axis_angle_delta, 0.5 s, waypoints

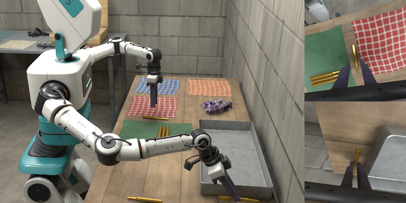R 719 -406 47, 53 -7 -85, 12 99 0, 13. L 427 283 92, 0 0 -100, 20 98 0, 34. Base. Camera 432 -1441 876, -1 91 -41, 100 1 0

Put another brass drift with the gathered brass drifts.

right position: -4.7 2.9 6.8; rotation: 0.00 0.04 1.00 7.3; gripper: 0.0
left position: 0.0 -0.1 0.1
base: 0.0 0.0 0.0
